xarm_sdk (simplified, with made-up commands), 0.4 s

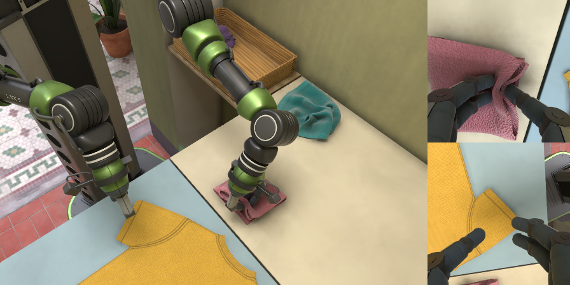R 331 -228 113, 0 0 -100, -91 42 0, 33, tips 0 -26 145, 12 24 147, -12 24 146. L 531 -44 31, 2 5 -100, -27 -96 -5, 13, tips 0 16 146, 12 -14 147, -12 -14 147. Base. Camera 683 -412 776, -33 51 -79, 84 54 0
right.set_servo_cartesian([330.8, -228.4, 112.7, -179.8, -0.1, -114.9])
right.set_gripper_position(220)
right.move_thumb(0.0, -25.5, 145.4)
right.move_index(11.5, 24.2, 146.6)
right.move_middle(-11.5, 24.3, 146.5)
left.set_servo_cartesian([531.5, -44.3, 31.3, -177.3, -0.1, -15.8])
left.set_gripper_position(90)
left.move_thumb(0.0, 16.0, 146.1)
left.move_index(11.5, -14.5, 146.7)
left.move_middle(-11.5, -14.4, 146.8)
base.move(0.0, 0.0, 0.0)

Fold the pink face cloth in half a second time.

right.set_servo_cartesian([330.8, -228.6, 112.7, -179.8, -0.1, -114.9])
right.set_gripper_position(219)
right.move_thumb(0.0, -25.1, 145.3)
right.move_index(11.5, 23.9, 146.5)
right.move_middle(-11.5, 24.0, 146.4)
left.set_servo_cartesian([531.9, -42.7, 30.8, -177.3, -0.1, -15.8])
left.set_gripper_position(0)
left.move_thumb(0.0, 10.5, 145.3)
left.move_index(11.5, -4.8, 146.2)
left.move_middle(-11.5, -5.0, 146.6)
base.move(0.0, -0.2, 0.0)
